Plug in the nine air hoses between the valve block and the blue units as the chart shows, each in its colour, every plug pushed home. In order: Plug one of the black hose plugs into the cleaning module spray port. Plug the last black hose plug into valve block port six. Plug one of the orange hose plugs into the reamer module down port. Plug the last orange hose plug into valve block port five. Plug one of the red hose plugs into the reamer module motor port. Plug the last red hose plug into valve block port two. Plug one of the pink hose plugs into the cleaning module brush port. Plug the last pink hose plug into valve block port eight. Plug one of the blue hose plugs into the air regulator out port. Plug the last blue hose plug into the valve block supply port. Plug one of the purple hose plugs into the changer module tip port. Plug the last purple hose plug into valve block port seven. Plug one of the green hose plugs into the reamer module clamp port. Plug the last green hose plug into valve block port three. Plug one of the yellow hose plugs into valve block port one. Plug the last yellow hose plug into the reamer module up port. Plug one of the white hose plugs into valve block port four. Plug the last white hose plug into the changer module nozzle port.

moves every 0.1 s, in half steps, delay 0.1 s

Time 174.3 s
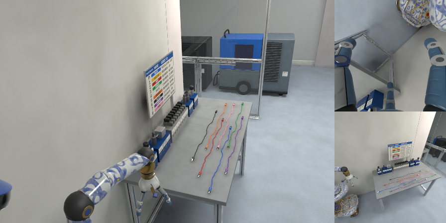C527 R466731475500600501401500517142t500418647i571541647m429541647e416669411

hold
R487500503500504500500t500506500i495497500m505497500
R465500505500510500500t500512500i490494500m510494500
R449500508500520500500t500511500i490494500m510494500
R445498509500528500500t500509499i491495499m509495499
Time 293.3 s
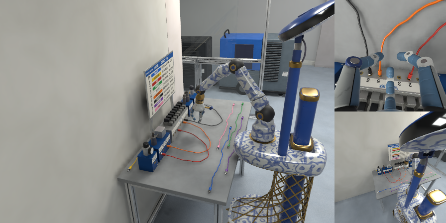C527 R545751701494599509422502438033t500475646i521512646m478513647e601640657

R563494539488532494500
R562496538489532496500
R552496532492526496500
R539498522495520497500
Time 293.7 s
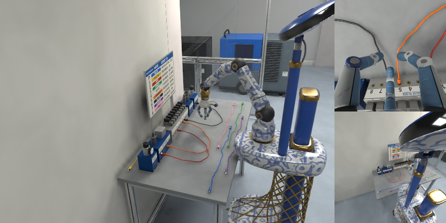C527 R559750709499600502409500458033t500475646i521512646m478513647e605640661

R521498514496512498500
R507500505
hold
hold
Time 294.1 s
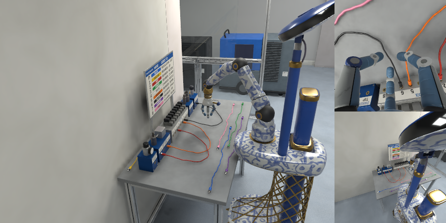C527 R562750711500600500407500464033t500475646i521512646m478513647e606640662

hold
B500496500
B500490500
B500483500
B500476500
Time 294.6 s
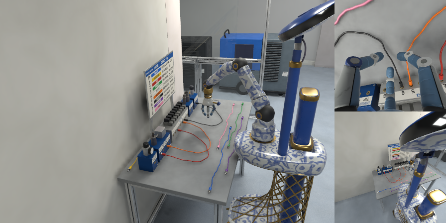C527 R563750713500600500407500464033t500475646i521512646m478513647e608640665

B500470500
B500463500
B499457500
B499453501
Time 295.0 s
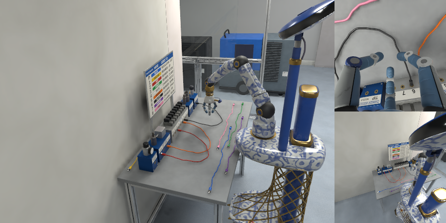C527 R569750726500600500407500464033t500475646i521512646m478513647e614640679

B500449501
B500446500
B499444500
B499442500
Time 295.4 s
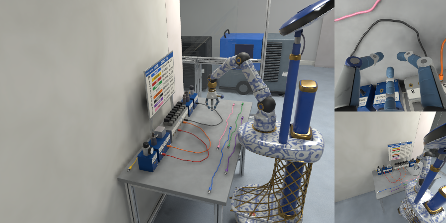C527 R577750746500600500407500464033t500475646i521512646m478513647e622640700

B499442500
B500442500
B500444500
B500447501
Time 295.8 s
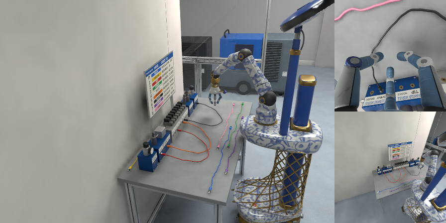C527 R586750769500600500407500464033t500475647i521512646m478513647e631640723

B499451501
B499455500
B499459500
B500466500
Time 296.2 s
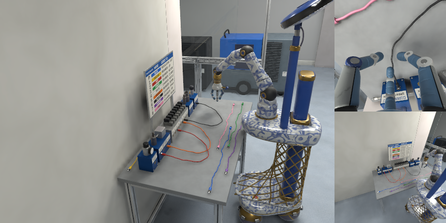C527 R594750788500600500407500464033t500475646i521512646m478513647e639640740

B500472500
B500479500
B500486500
hold
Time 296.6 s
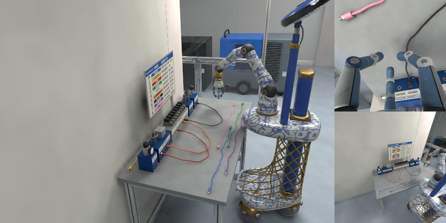C527 R598750798500600500407500464033t500475646i521512646m478513647e642640749

hold
hold
hold
R525504505500508500500
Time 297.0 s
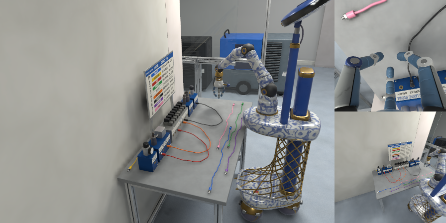C527 R598750798500600500407500464033t500475646i521512646m478513647e642640749

R550508508500516500500
R569510511500526500500
R574512512500534500500
R576514511500536500500
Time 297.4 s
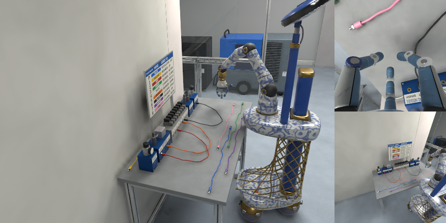C527 R609752800500600500403500478033t500475646i521512646m478513647e647638749

R577516512500536500500
R575520513499538498500
R574524512499538498500
R571532512502538499500
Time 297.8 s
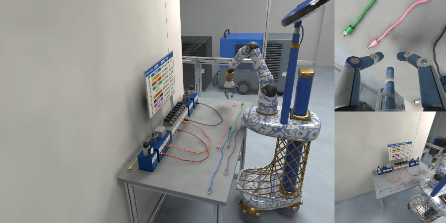C527 R625756803500600500400500505033t500475646i521512646m478513647e652638751

R564538509502536499500
R542544507499532498500
R518542503499524498500
R506526501502514499500
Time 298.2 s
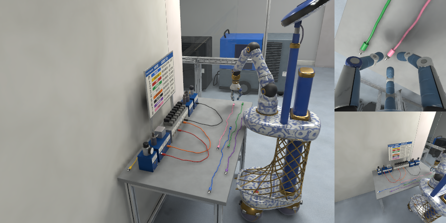C527 R636765805500600499404500530033t500475646i521512646m478513647e652641755

R502508499
hold
hold
R485522507498496501500
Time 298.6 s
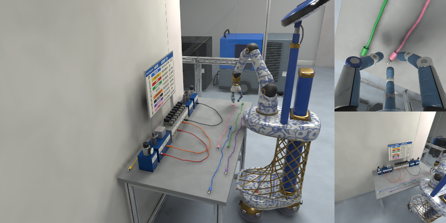C527 R637767805500600500406500533033t500475646i521512646m478513647e652642756

R473542514498492501500
R479546512
R491534505
R499524498
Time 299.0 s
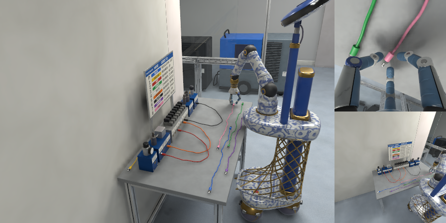C527 R633775807500600499405500530033t500475646i521512646m478513647e649648761

R500516500
R500508500
R500502500
hold
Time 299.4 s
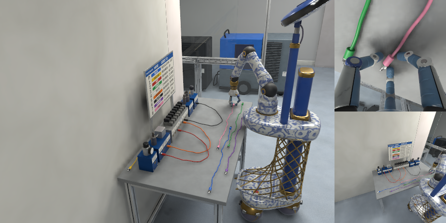C527 R633777807500600500405500530033t500475646i521512646m479512646e649649762

hold
Rt500505500i496498500m504497500
hold
Rt500505500i496498500
Rt500505500i496497500m504498500
Rt500505500i496497500m504498500
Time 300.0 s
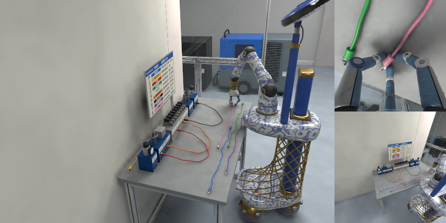C527 R633777807500600500405500530024t500481647i517510647m482510646e649649762

Rt500500499i496497500m500501500
Rt500499500i495497500m499500500
Rt500507497i492495496m508495496
Rt500520490i478488485m523486486
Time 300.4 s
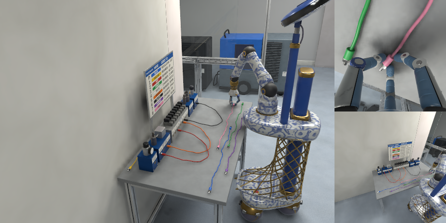C527 R633777807500600500405500530020t500481647i514508647m483510647e649649762

Rt500530482i468481472m534480473
R500500500t500525485i474483478m524485481
Rt500523487i480485483m516487487
Ri480485484
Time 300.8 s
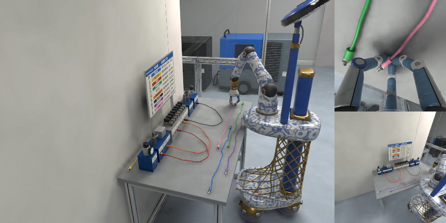C527 R633778807500600500405500530008t500484646i508508644m495508641e649649762

hold
hold
R494476502500492500500
R488454504500482500500
R484442505502472499500
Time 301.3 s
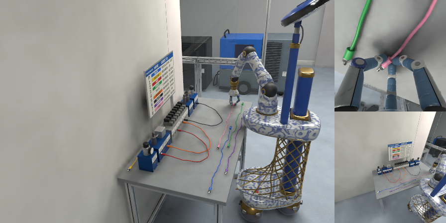C527 R632774807500600500403500526008t500484646i508508644m495508642e649647760

R481442508502466499500
R472442510500462500500
R465448511500462500500t500524487i478484482m517485486
R458452511500462500500t500523487i480485483m515486487
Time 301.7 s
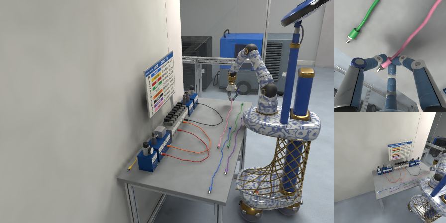C527 R627762809500600501400500501008t500484646i508508644m495508642e651642756

R453460512500462500500
R446468513501462502500m516486487
R442476514501462502500
R439482514500462500500
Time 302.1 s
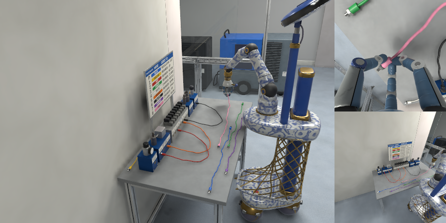C527 R616754811500600501404500473008t500484646i507508644m495508642e649642755

R439488514500462500500
R438492512501462502500
R436496511501462502500
R437498508501462502500
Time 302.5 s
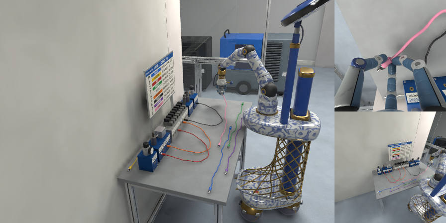C527 R603752814500600501415500447008t500484646i508508644m495508642e645647758

R434500505501462502500
R436504501501464502500
R437508495501462502500
R439514488501462502500
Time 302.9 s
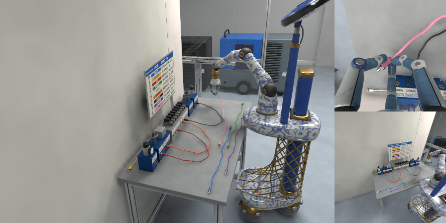C527 R590752815499600502433500426008t500484646i507508644m495508642e639653761

R444520481501462502500
R445528480501462502500
R447534486503462503500
R451540494503462503500
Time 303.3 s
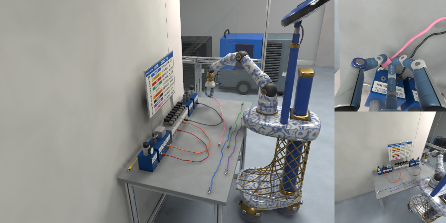C527 R577757811498600502456501410008t500484646i507508644m495508642e633660763

R456542500501462502500t500524486i478483482m517485485
R462540508500466500500t500527484i475482478m520483482
R469536510500472503500t500530481i472480474m523482478
R482522507500484503500t500527484i475482478m520483482
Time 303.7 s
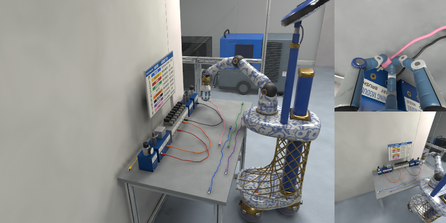C527 R568766812497600501481501402008t500485646i507508644m495508642e628670766

Rt500526484i476482479m519484482
R500498500t500523487i479484483m516485486
Ri480484484m516486487
hold
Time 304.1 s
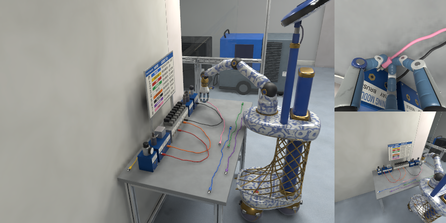C527 R567767812496600501485500401008t500485646i507509644m495508642e628671766

hold
hold
R500498500
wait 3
R484498505502498499500
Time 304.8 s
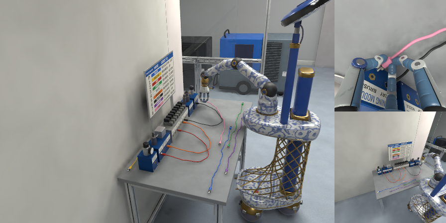C527 R567767812496600501485500401008t500485646i507509644m495508642e628671766

R468498508500496497500
R469500507
R479502506500498500500
R487500506
